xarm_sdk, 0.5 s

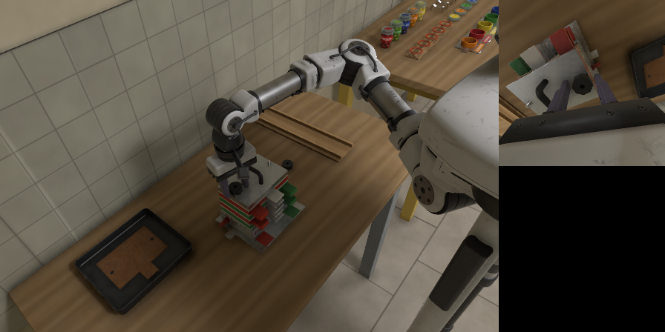R 606 272 159, 0 0 -100, 4 100 0, 46. Base. Camera 53 582 856, 60 -39 -70, -60 -80 -7
arm.set_servo_cartesian([605.9, 272.4, 159.4, -180.0, -0.1, 177.9])
arm.set_gripper_position(359)
base.move(0.0, 0.0, 0.0)

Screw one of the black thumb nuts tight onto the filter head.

arm.set_servo_cartesian([605.9, 272.5, 159.6, -180.0, -0.1, 243.9])
